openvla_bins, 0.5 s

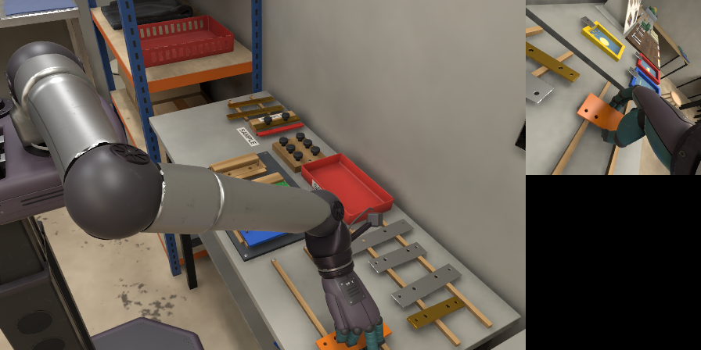R 160 281 752, 0 79 61, 49 54 -69, 45, tips 15 16 124, 23 77 125, 6 77 125, -10 40 60, -21 39 55. Base. Camera 1552, 0 -79 -61

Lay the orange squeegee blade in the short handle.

125 110 121 128 128 128 82 128 128 128 128 128 128 128 128 128 128 129 127 128 129 126 128 128 128
